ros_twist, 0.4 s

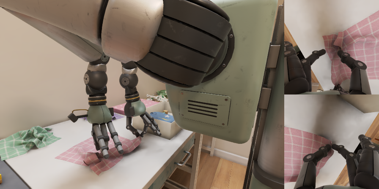R 330 -69 55, -21 -11 -97, -87 -42 24, 0, tips 0 -10 145, 23 77 145, 0 7 147, -23 84 143. L 360 122 63, -19 8 -98, 92 -34 -21, 31, tips 0 25 145, 23 -101 131, 0 -24 146, -23 -101 130. Base. Camera -17 461 352, 54 -82 -19, -83 -55 5

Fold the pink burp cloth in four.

right_twist: {linear: {x: 0.000, y: 0.000, z: 0.000}, angular: {x: 0.00, y: 0.00, z: 0.00}}
right_gripper: {position: 0.000}
right_thumb: {thumb_x: 0.000, thumb_y: 0.000, thumb_z: 0.000}
right_index: {index_x: 0.000, index_y: 0.000, index_z: 0.000}
right_middle: {middle_x: 0.000, middle_y: 0.000, middle_z: 0.000}
right_ring: {ring_x: 0.000, ring_y: 0.000, ring_z: 0.000}
left_twist: {linear: {x: 0.026, y: -0.016, z: 0.062}, angular: {x: -0.04, y: -0.08, z: -0.17}}
left_gripper: {position: 0.032}
left_thumb: {thumb_x: 0.000, thumb_y: 0.000, thumb_z: 0.000}
left_index: {index_x: 0.000, index_y: 0.000, index_z: 0.000}
left_middle: {middle_x: 0.000, middle_y: 0.000, middle_z: 0.000}
left_ring: {ring_x: 0.000, ring_y: 0.000, ring_z: 0.000}
cmd_vel: {linear: {x: 0.000, y: 0.000}, angular: {z: 0.000}}
